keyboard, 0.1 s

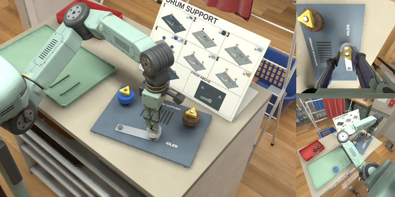R 25 882 738, 0 100 0, -41 0 -91, 32. Base. Camera 980, 0 73 68, 100 0 0

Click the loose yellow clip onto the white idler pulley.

> d1 f4 x32
